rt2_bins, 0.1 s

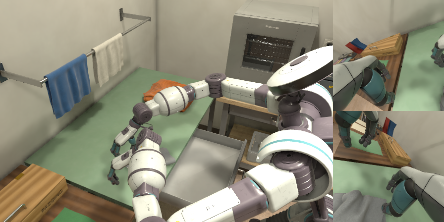R 825 33 881, 0 0 -100, 61 79 0, 45, tips 21 25 153, 30 91 154, 6 91 154. L 714 220 938, 1 1 -100, -77 -64 -1, 45, tips 21 -26 153, 30 -91 155, 6 -90 155. Base. Camera 171 953 1938, 34 -75 -57, -91 -42 1

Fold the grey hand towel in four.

0 128 129 120 127 128 133 159 128 128 128 128 128 128 128 128 128 128 128 128 128 128 128 159 128 128 128 128 128 128 128 128 128 128 128 128
